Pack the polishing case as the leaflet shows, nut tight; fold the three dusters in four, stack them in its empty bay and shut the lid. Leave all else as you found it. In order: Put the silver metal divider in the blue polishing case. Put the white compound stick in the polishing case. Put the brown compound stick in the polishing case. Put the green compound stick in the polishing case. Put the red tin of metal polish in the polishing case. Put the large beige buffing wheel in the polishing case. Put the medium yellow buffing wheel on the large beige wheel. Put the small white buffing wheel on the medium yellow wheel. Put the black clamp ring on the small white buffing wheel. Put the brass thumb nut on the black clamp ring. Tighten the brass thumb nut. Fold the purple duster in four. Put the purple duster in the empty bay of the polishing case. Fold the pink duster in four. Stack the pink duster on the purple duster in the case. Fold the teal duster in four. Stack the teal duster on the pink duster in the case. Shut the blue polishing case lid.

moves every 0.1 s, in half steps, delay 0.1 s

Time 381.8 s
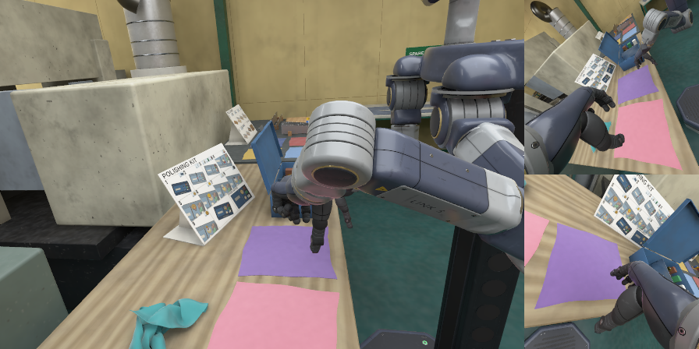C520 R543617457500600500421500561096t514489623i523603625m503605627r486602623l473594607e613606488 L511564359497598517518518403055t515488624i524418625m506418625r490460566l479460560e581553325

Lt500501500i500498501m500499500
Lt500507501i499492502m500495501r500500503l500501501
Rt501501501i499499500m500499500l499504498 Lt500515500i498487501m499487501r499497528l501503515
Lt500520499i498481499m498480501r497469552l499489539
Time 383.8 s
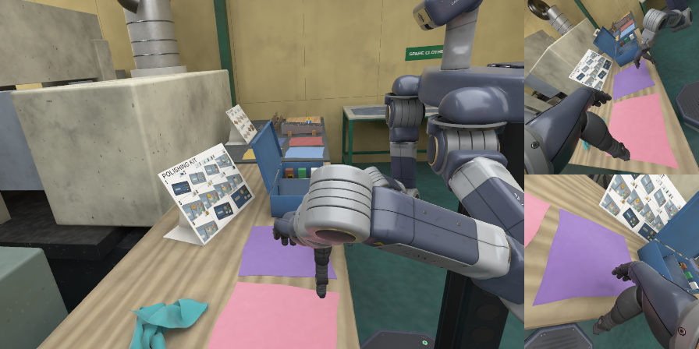C520 R543634457500600500421500561096t515488623i521605624m504606626r487607622l472604602e613622489 L511581359497598517518518403096t515513623i521395624m504394625r488393622l472395602e581569325

hold
hold
hold
hold
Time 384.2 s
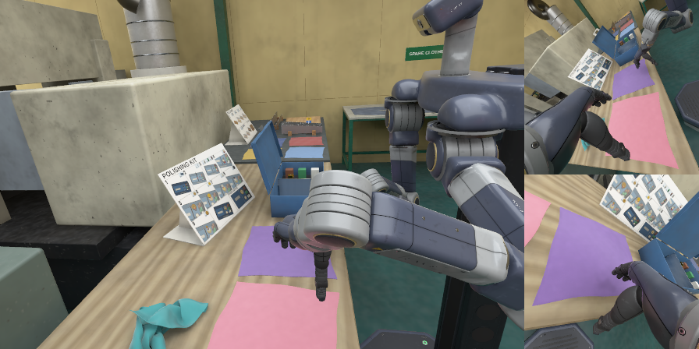C520 R543635457500600500421500561096t515488623i521605624m504606626r487607622l472604602e613624488 L511581359497598517518518403096t515513623i521395624m504394625r488393622l472395602e581571325

R500500506500498500500t500507501i500488501m500493499r500493500l501495503 L501504512500496500500t500488501i500507501m500508500r500507500l501505503
R495498512500496500500t500511501i500483501m500488499r500488500l501491505 L500510524500490500500t500483501i500512501m500512500r500512500l501509505
R491498517500494500500t499513501i500485501m500489500r500489500 L502516532498486500500i500513500m500512500
R491498521500494500500t499512500i500494500m500487500r500489500l500491504 L501522540498484498500t500488500i500511500m500512500r500510499l500509504
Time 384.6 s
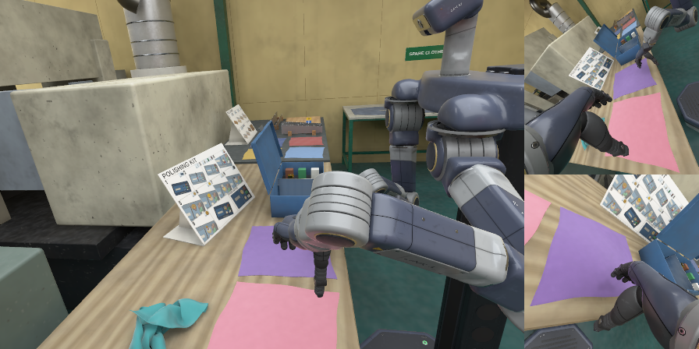C520 R543635458501600500420500560088t516494624i521595625m504600625r487600622l472600605e613624488 L511583361496598517521518404087t515503624i521402626m504400625r488400622l472400605e582572325

R488498527500492502500m500493500r500491500l500492503 L499528548498480498500i500505500m500511500r500511500l500509503
R484498531500490502500t500510500i500493500m500497500r500491500l500492502 L499530554496474498500i500506500m500505500r500504500l500508502e520524507
R482500533500490500500t500503500i500496500m500497500r500498500l500499500 L498534562496472498500i500501500r500506500e520522507
R482498535500490500500t501509500i500495500r500497500l500498500 L498538566496472498500t500494500i500503500m500499500r500503500e515526509
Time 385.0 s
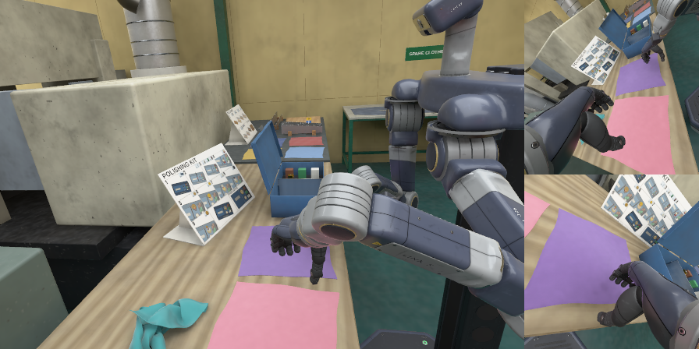C520 R539634463500600500416500555067t515507624i521587625m504589625r487588622l472589609e613624492 L510589371496599514536515408064t515491624i521412625m504413625r488412622l473412609e585577326

R480498537500488500500t501522497i500490499m500491499r500499500 L498538566496470498500t500500501i500502500m500503500r500503500e511526509
R480498537500488502500t500503500i500499500m500499500 L498536566496470500500t500496500i500503500m500502500e505524510
R480498535500488502500t500494500i500503500m500499500 L500538568498470500500t500503500i500501500m500503500e503522510
R480498537500488500500 L500538568498470498500m500501500
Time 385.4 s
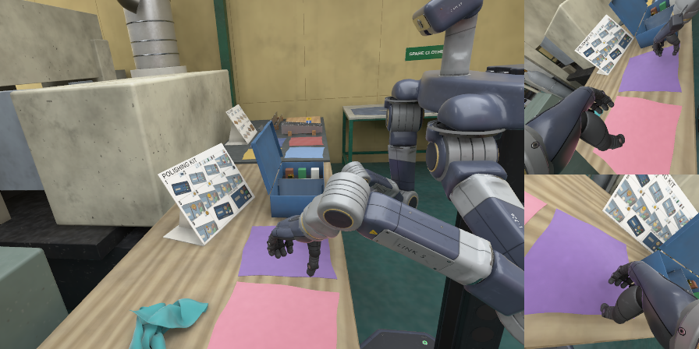C520 R535634471500600500412500547043t515523623i521578625m504583625r487585622l472587609e614624495 L509598385495599510556511418059t515489625i521415625m504415625r488415622l472413609e587582328

R480498537500488500500 L498538568496470498500
R480500535500488502500t500497500 L498538568496470498500
R480500535500488502500 L498538568496470500500
R480502535500490502500 L498538566496470500500
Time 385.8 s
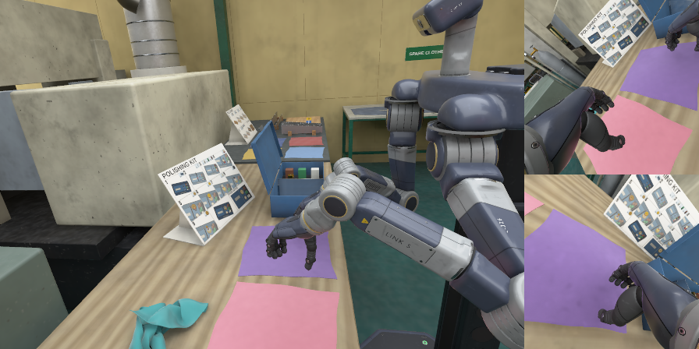C520 R530634478500600500408500539060t515510624i521584625m504585625r487585622l472587609e615624496 L508606399495600506573508433060t515491624i521416625m504415625r488415622l472413609e583586331

R478502533500490502500 L498540566498470498500
R476504533500488500500 L498542564498472498500
R476506531500488502500 L496546562498472500500
R476506531500488502500 L496548560498472500500
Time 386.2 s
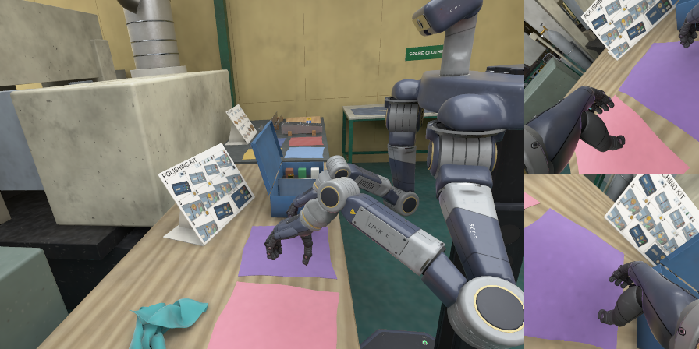C520 R524635486500600500405500530060t515509624i521584625m504585625r487585622l472587609e614624495 L507616413496600503586505450060t515491624i521416625m504415625r488415622l472413609e573593338

R476508533500488502500 L498550560498474498500
R474508530500488502500 L496550558498474498500e464534556
R476508527502488502500 L497550554498476500500e470530554
R478506525502490502500 L497544550500478500500e476530555
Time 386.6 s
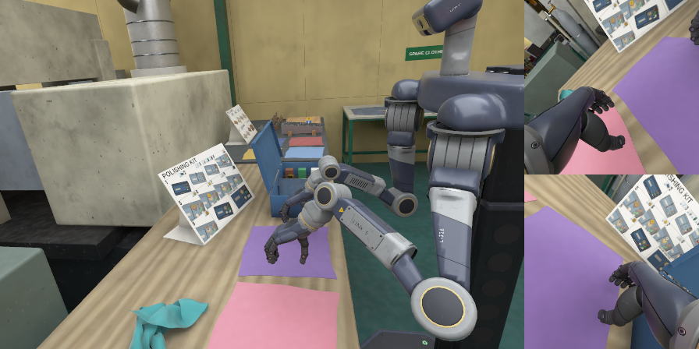C520 R518637492499600500402499521060t515509624i521584625m504585625r487585622l472587609e612624492 L506627426497600501595503469060t515491624i521416625m504415625r488415622l472413609e565601350

R481506523500492502500 L499538544500480500500e481526549
R485504519500492502500 L500532536500484500500
R489504513500494502500 L500526528500488500500
R491502509500496500500 L499518522500490500500
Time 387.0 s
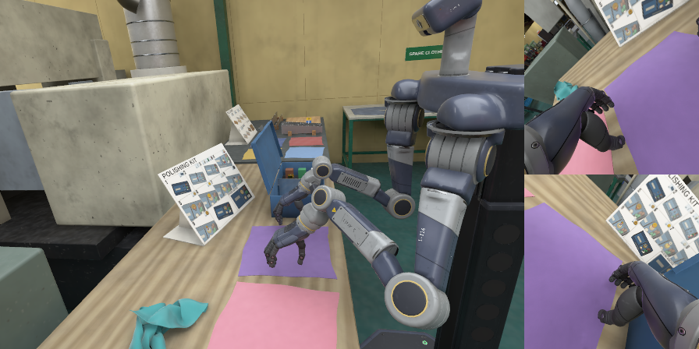C520 R513638497498600500401498514060t515509624i521584625m504585625r487585622l472587609e609624489 L505636436498600501599502483060t515491624i521416625m504415625r488415622l472413609e561607360

L499508512
R500500502
L502500500500500500500
hold
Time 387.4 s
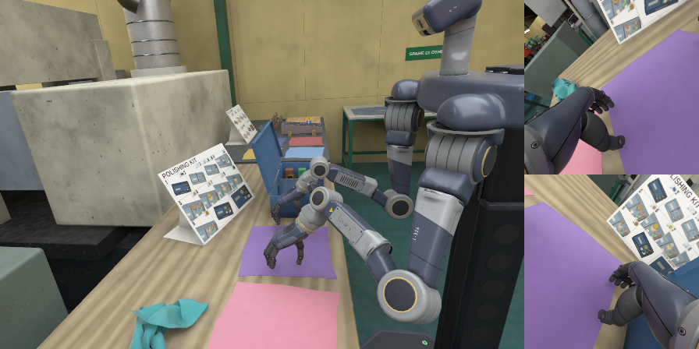C520 R512639498498600500401498512060t515509624i521584625m504585625r487585622l472587609e607623488 L505639439498600501599502488060t515491624i521416625m504415625r488415622l472413609e560608364

hold
L502498500
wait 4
L502498498
R504500498
hold
R502498500 L502500500
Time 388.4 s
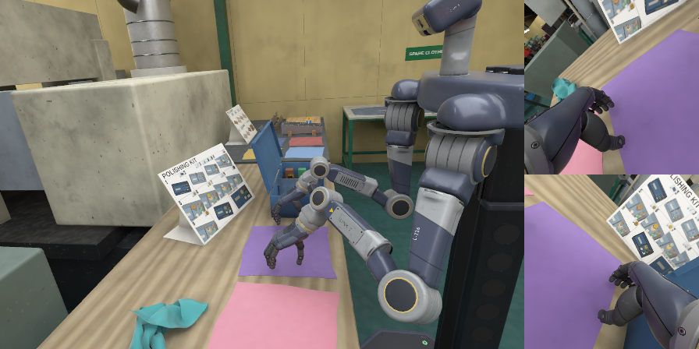C520 R512639498498600500401498512060t515509624i521584625m504585625r487585622l472587609e607623488 L505638439498600501599502488060t515491624i521416625m504415625r488415622l472413609e560608364

hold
hold
R502502500 L502502500
R502506500 L502506500
R502508500 L502508500
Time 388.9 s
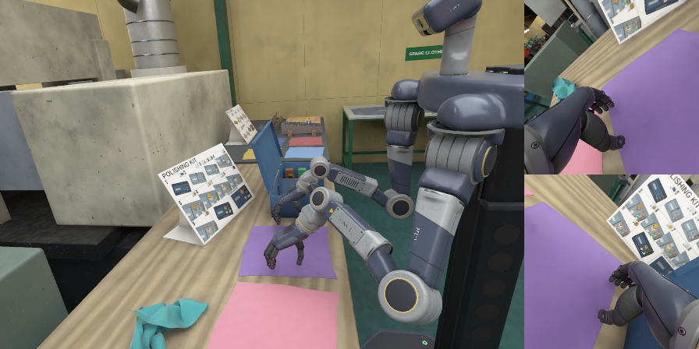C520 R512639498498600500401498512060t515509624i521584625m504585625r487585622l472587609e607623488 L505639439498600501599502488060t515491624i521416625m504415625r488415622l472413609e560608364

R502510500 L502510500
R502514500 L502514500
R502516502 L502516500
R502514502 L502514500
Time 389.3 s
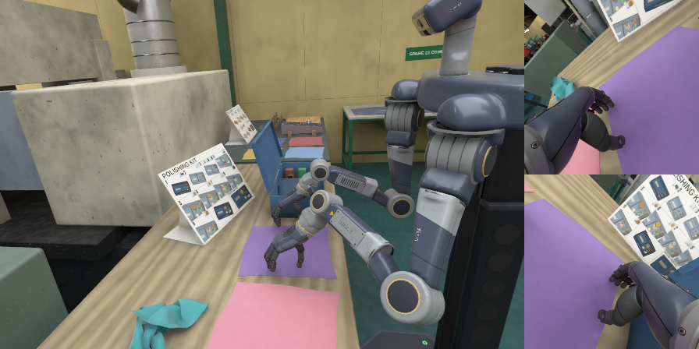C520 R512642498498600500401498512060t515509624i521584625m504585625r487585622l472587609e609624489 L505641439498600501599502488060t515491624i521416625m504415625r488415622l472413609e561609364

R502510500 L502512500
R502508500 L502510500
R502506500 L502508500
hold
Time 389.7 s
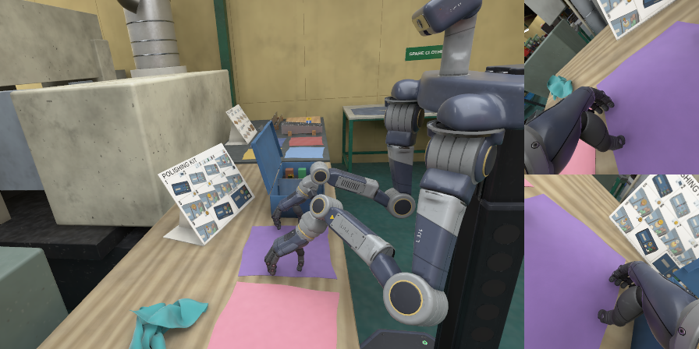C520 R512644498498600500401498512060t515509624i521584625m504585625r487585622l472587609e610624491 L505644439498600501599502488061t515491624i521416625m504415625r488415622l472413609e563610364

R502502500
hold
hold
Lt501500500
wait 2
Rt500505500i500495500m500495500r500495500l500495500 Lt500495500i500505500m500505500r500505500l500506500
hold
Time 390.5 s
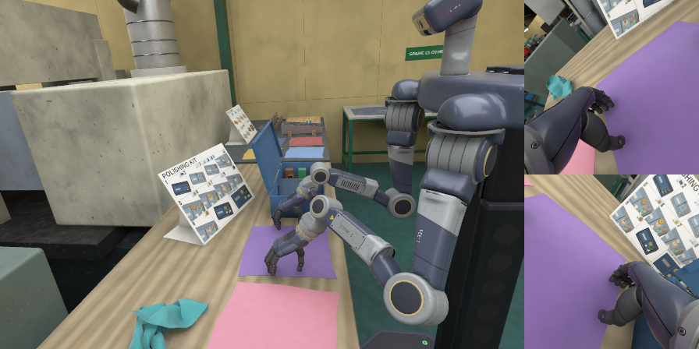C520 R512644498499600500401499512060t515510624i521584625m504584625r487585622l472587609e610624491 L505644439498600501599502488061t515491624i521416625m504415625r488415622l472413609e563610364

Ri500495500r500495500l500495500 Li500505500m500505500r500505500l500505500
Rt500505500i500495500m500495500r500495500l500495500 Lt500495500i500505500m500505500r500505500l500505500
Rt500505500i500495500m500495500r500495500l500495500 Lt501495500i500505500m500505500r500505500l500506500
Ri500495500r500495500l500495500 Li500505500m500505500r500505500
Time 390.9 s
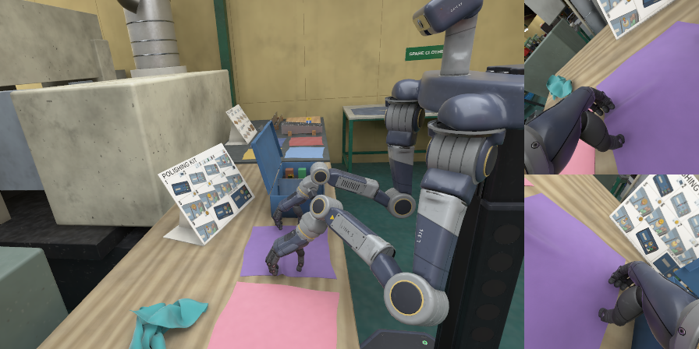C520 R512644498499600500401499512052t515512624i521579625m504579625r487580622l472581609e610624491 L505644439498600501599502488053t514489624i521421625m504421625r488421622l472420609e563610364

Rt500505500i500495500m500495500r500495500l500495500 Lt501495500i500505500m500505500r500505500l500505500
Rt500505500i500496500m500496500r500494500l500495500 Lt500495500i500505500m500505500r500505500l500505500
Rt500505500i500496500m500495500r500494500l500495500 Lt500495500i500505500m500505500r500505500l500505500
Rt500505500i500496500m500495500r500494500l500495500 Lt500495500i500505500m500505500r500505500l500505500
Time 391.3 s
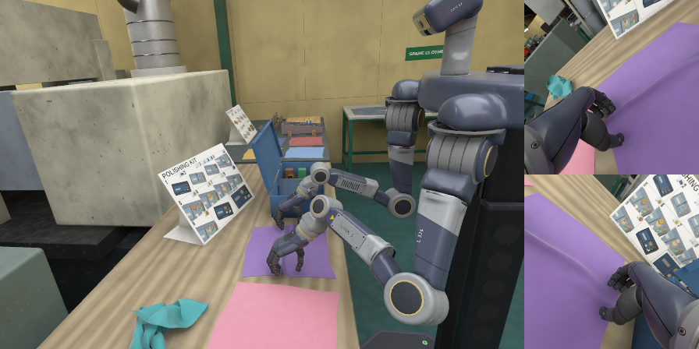C520 R512644498499600500401499512042t515516624i521572625m504573625r487573622l472574609e610624491 L505644439498600501599502488044t515486624i521428625m504427625r488427622l472427609e563610364

Rt500505500i500496500m500495500r500494500l500495500 Lt500494500i500505500m500505500r500505500l500505500
Rt500505500i500496500m500495500r500494500l500495500 Li500505500m500505500r500505500l500505500
Rt500505500i500496500m500495500r500494500l500495500 Lt501494500i500505500m500505500r500505500l500505500
Rt500506500i500496500m500495500r500494500l500495500 Lt501494500i500505500m500505500r500506500l500505500
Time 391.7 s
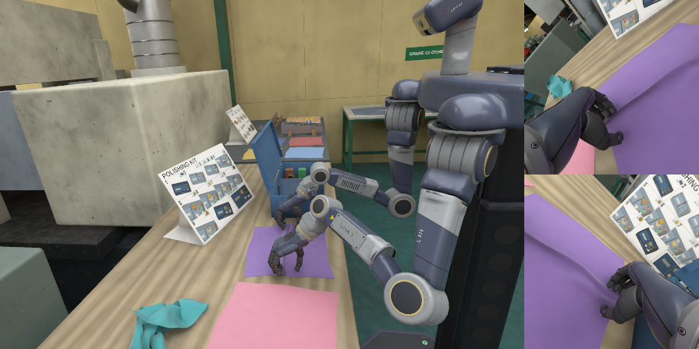C520 R512644498499600500401499512033t515519624i521568625m504567625r487565622l472568609e610624491 L505644439498600501599502488035t514483624i521434625m504433625r488433622l472433609e563610364

Rt500506500i500496500m500495500r500494500l500495500 Lt501494500i500505500m500505500r500506500l500505500
Rt500506500i500496500m500495500r500494500l500495500 Lt500494500i500505500m500505500r500506500l500505500
Rt500506500i500495500m500495500r500494500l500495500 Lt500493500i500506500m500505500r500506500l500505500
Rt500507500i500495500m500495500r500494500l501494500 Lt500493500i500506500m500505500r500506500l500505500
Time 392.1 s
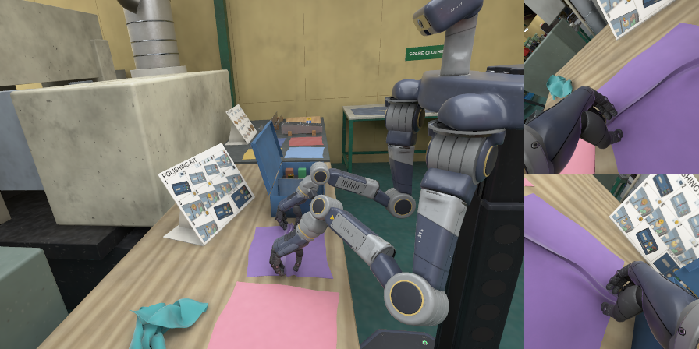C520 R512644498499600500401499512023t515524625i521563625m504561625r487558622l472562609e610624491 L505644439498600501599502488025t515479624i521440626m504439625r488440622l472439609e563610364

Rt500507500i500495500m500495500r500494499l501494500 Lt500493500i500506500m500505500r500506500l500505500
Rt500507500i500495500m500495500r500494499l500494500 Lt500492500i500506500m500505500r500506500l501505500
Rt500507500i500495500m500495500r500494500l500495500 Lt500491500i500507499m500505500r500506500l501505500
Rt500507500i500495500m500495500r500496500l500495500 L500506500498500500500t500497499i500508498m500506499r500506499l500505500
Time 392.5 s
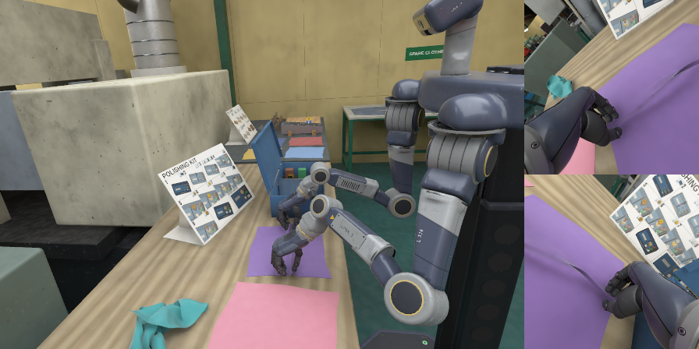C520 R512644498499600500401499512011t515530625i521557625m504555625r487551622l472555609e610624491 L505644439498600501599502488015t515475625i521445626m504444626r488447622l472445609e563610364

Rt500508499i500495500m500495500l500496500 Li500506498m500505499l500504500
Rt500508499i500495499m500495500 Lm500505500
Rt500508499i500494499m500495500 Lt501497500i500501500m500502500
Rt501511497i500495498m500497499 Lt502483496i499506498m500502499
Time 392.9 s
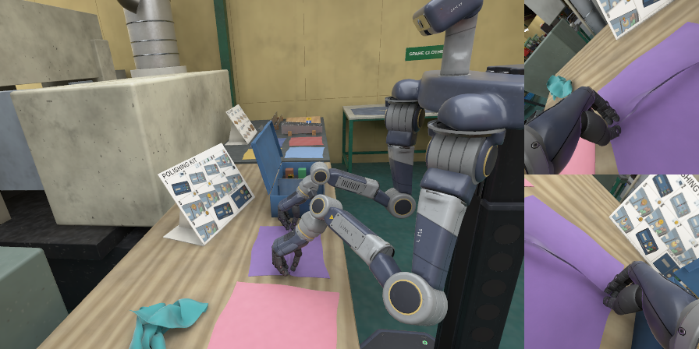C520 R512644498498600500401498512001t515535625i521552626m504550626r487547622l472549609e610624491 L505644439498600500599502488006t514472624i521452625m504450625r488453621l472450609e562610364

Rt503527490i499486495m501493496 Lt504468489i498514494m500505496
Rt505540480i498479490m502489493 Lt505459481i497520490m501509495
Rt506543477i497477489m502487493 Li497520489m501510494
Lt505463481i497520489m501511494
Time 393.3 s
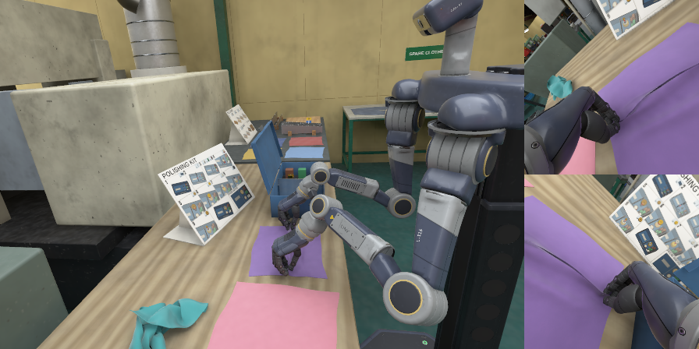C520 R512644498498600500401498512000t515536625i522551626m505550626r487547622l472549609e610624491 L505644439498600500599502488000t515465624i521453625m504450625r488453621l472451609e562610364

Li497521489m499512494
Rt506543477i497476488m503486493 Li497517490m500513494
hold
hold
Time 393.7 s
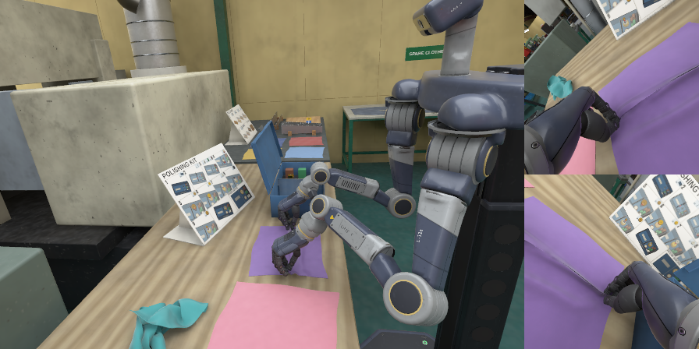C520 R512644498498600500401498512000t514536625i521551626m501550626r487547622l472549609e610624491 L505644439498600500599502488000t516461623i521455624m507450625r488453621l472451609e562610364

L502504500t506466482m502513493
Lm503513494
hold
R502504502500500500500
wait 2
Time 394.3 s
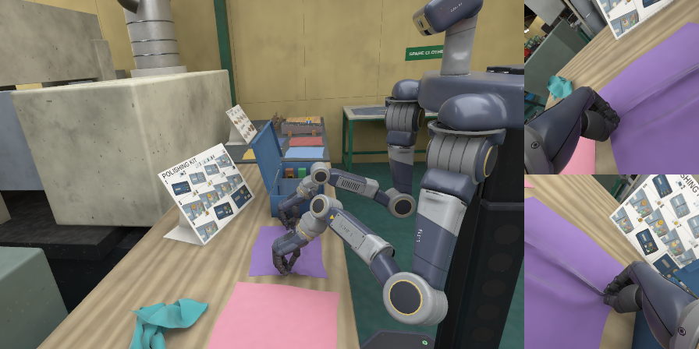C520 R512644498498600500401498512000t514537625i522551626m502549626r487547622l472549609e610624491 L505644439498600500599502488000t514460622i521455624m502450626r488453621l472451609e562610364

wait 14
R502502502 L502502498
R502500502 L502500498
R502498502 L500498500
R502494502 L500494500
R502490502 L502490498
R502486502t506543477 L502488498m503514492
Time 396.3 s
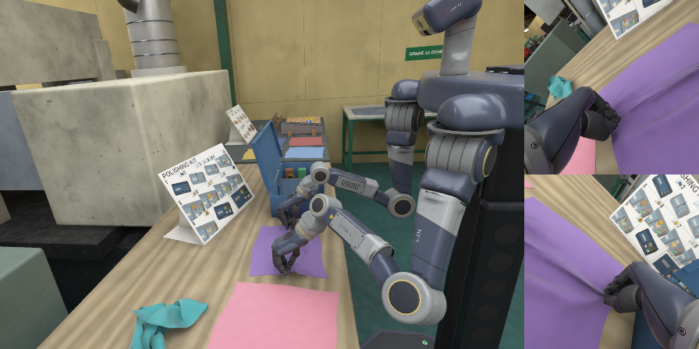C520 R512644498498600500401498512000t514537625i522551626m502549626r487547622l472549609e610624490 L505644439498600500599502488000t514458622i522454624m502450627r488453621l472451609e562610364

R502486502 L502486498e490492497
R502486502 L502486500
R502488500 L502490500
R502492500 L502492500
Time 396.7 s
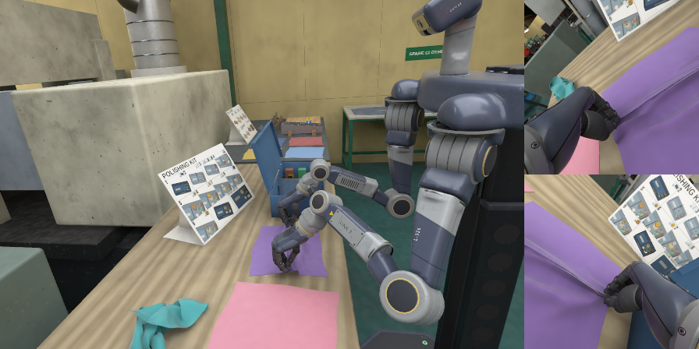C520 R512641498498600500401498512000t514537625i522551626m502549626r487547622l472549609e608624489 L505641439498600500599502488000t514458622i522453624m503450627r488453621l472451609e561608364

R502494502 L502492500500500500500
R502494502 L502494500
hold
R502498500 L500498498
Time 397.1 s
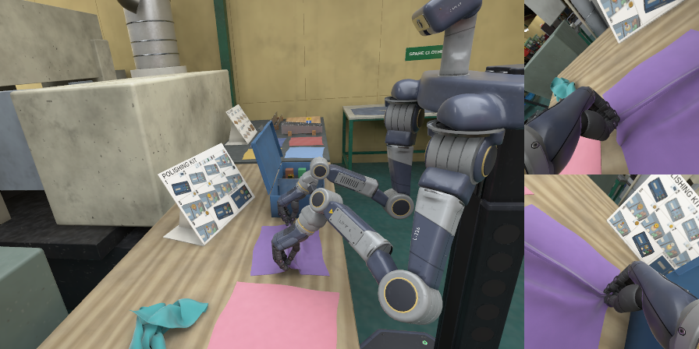C520 R512639498498600500401498512000t514538625i522551626m502549626r487547622l472549609e608623488 L505640439499600500599501488000t514458622i522453624m503450627r488453621l472451609e560608364

hold
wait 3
R500496500 L500494500
R498490500 L498490500
R496486500 L496486498
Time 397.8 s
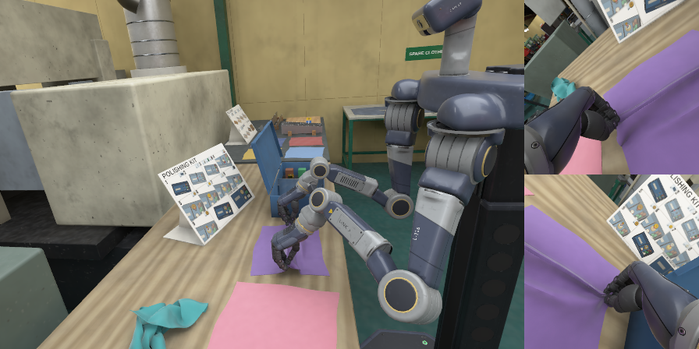C520 R512639498498600500401498512000t514538625i522551626m502549626r487547622l472549609e607623488 L505639439498600500599502488000t514458622i522453624m503450627r488453621l472451609e560608364

R496482500500502500500 L492482497
R494478500 L490478497500502498500
R492474499e470490468 L490476497
R490472499500500498500e466488466 L488472497
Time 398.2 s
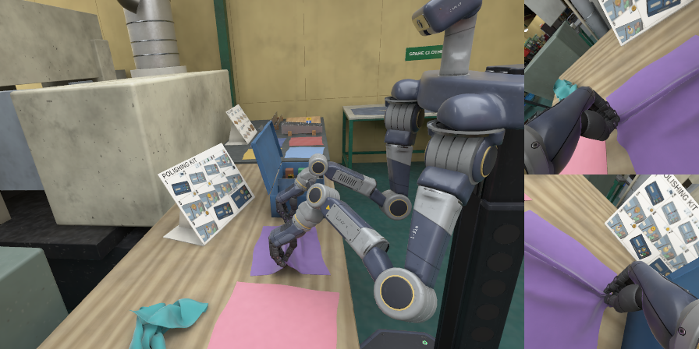C520 R510635498498600500401498513000t514538625i522551626m502549626r487547622l472549609e604622485 L503635438499600500599501487000t514458622i522453624m503450627r488453621l472451609e557607364

R490470497 L486470497
R488470499500502498500 L484470497500502500500
R488472501 L484470497
R488472501 L484470499
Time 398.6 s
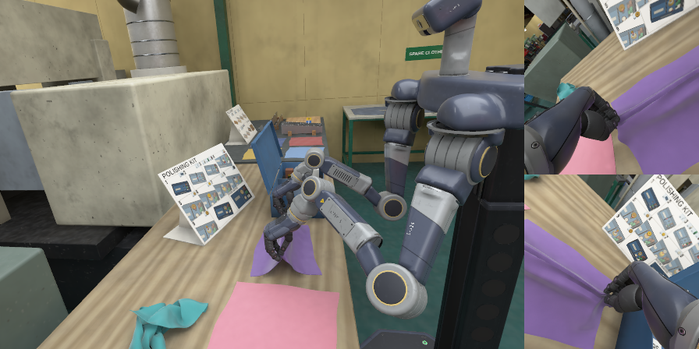C520 R508629497500600500401500514000t514538625i522551626m502549626r487547622l472549609e596620479 L499629438500600500599500486000t514458622i522453624m503450627r488453621l472451609e553604364

R488472499 L484472499e474478500
R486472501500502500500 L482472497500502500500
R486472501 L482472499
R484472501 L480472499
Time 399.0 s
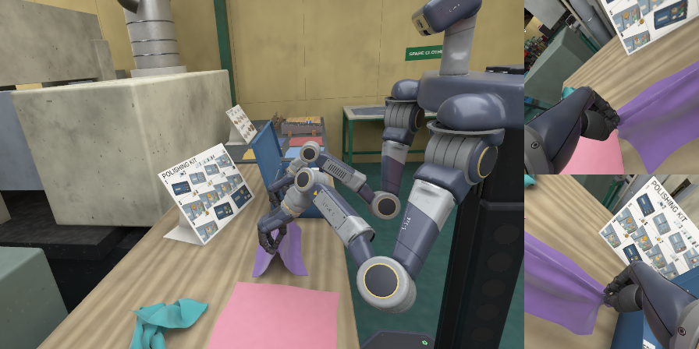C520 R504623497500600500401500515000t514538625i522551626m502549626r487547622l472549609e589617475 L495623438500600500599500485000t515458622i522453624m503450627r488453621l472451609e548600364

R484472503500502500500 L480474501
R484474503 L480474501498502500500
R484474503 L480474499
R484476503 L482474499
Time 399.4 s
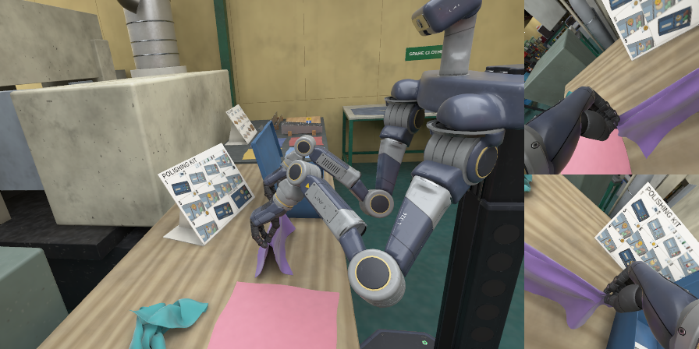C520 R500617497500600500401500516000t514538625i522551626m502549626r487547622l472549609e583613472 L491618438500600500599500484000t515458622i522453624m503450627r488453621l472451609e544596365

R486478503502502500500 L482478499500500500500
R488480501 L484480499
R490482501 L488484499
R494486504 L490486499
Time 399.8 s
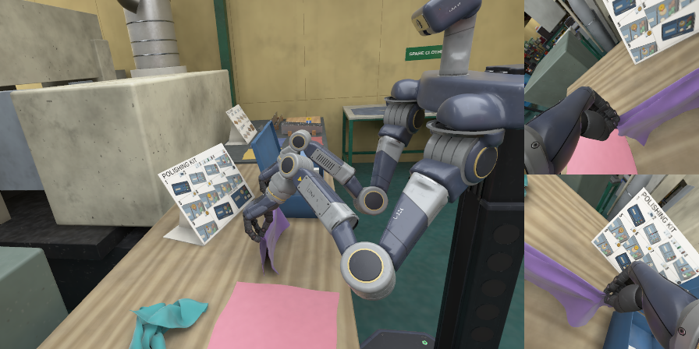C520 R497613497500600501401500517000t514538625i522551626m502549626r487547622l472549609e577609471 L487613438500600500599500484000t515458622i522453624m503450627r488453621l472451609e540593366

R496490504 L492490499
hold
R502498502 L500498498
hold
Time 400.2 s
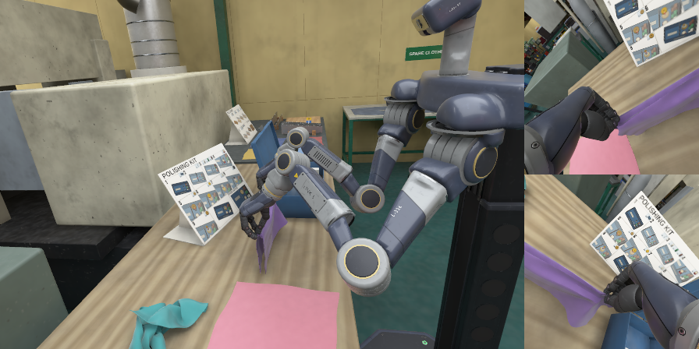C520 R495611497500600501401500517000t514538625i522551626m502549626r487547622l472549609e575608470 L485611438500600500599500484000t515458622i522453624m503450627r488453621l472451609e539592367

hold
hold
hold
hold
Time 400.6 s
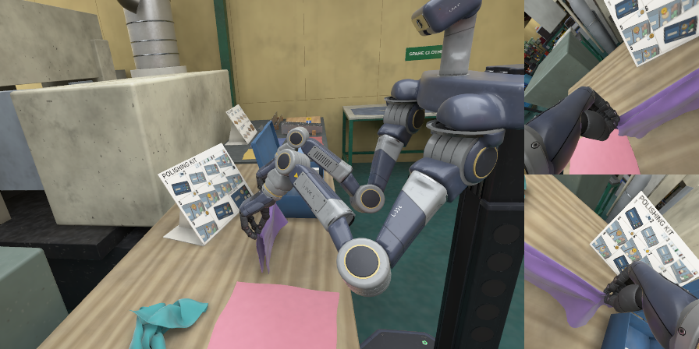C520 R495610497500600501401500517000t514538625i522551626m502549626r487547622l472549609e575608470 L485611438500600500599500484000t515458622i522453624m503450627r488453621l472451609e539591367

L502500498500502500500
hold
hold
hold
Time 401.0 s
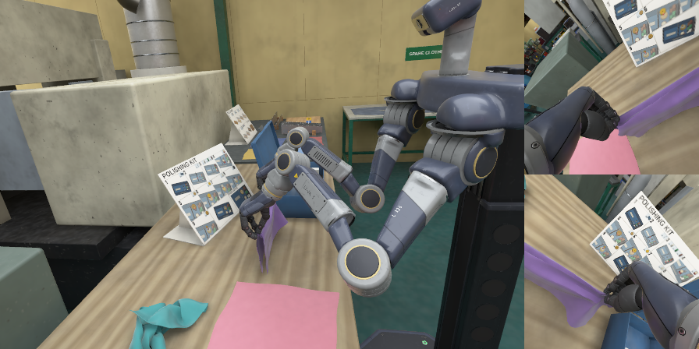C520 R495610497500600501401500517000t514538625i522551626m502549626r487547622l472549609e575608470 L485611438500600501598500483000t515458622i522453624m503450627r488453621l472451609e539592367

hold
hold
hold
hold
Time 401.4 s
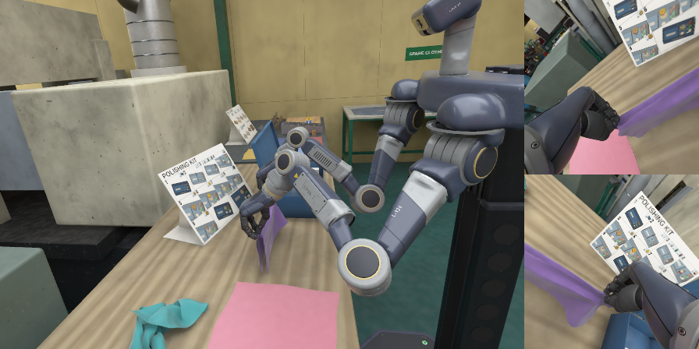C520 R495610497500600501401500517000t514538625i522551626m502549626r487547622l472549609e575608470 L485611438500600501598500483000t515458622i522453624m503450627r488453621l472451609e539592367

hold
hold
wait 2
R510500501 L506500498
R516500499 L514498497
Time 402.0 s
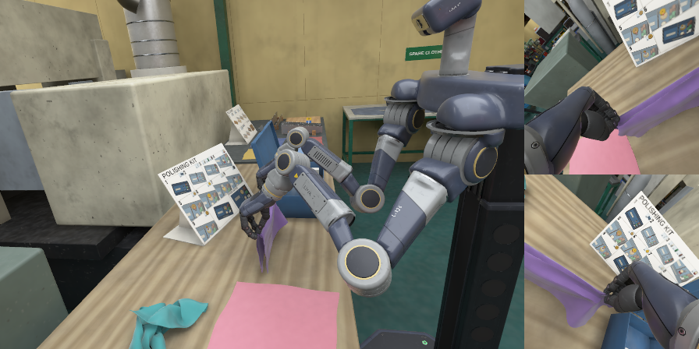C520 R495610497500600501401500517000t514538625i522551626m502549626r487547622l472549609e575608470 L485611438500600501598500483000t515458622i522453624m503450627r488453621l472451609e539592367

R522500499 L520498495
R526498500498502500500 L524498494498498500500e505500492
R530498498 L531500492e505500490
R536500496500500498500 L535500492
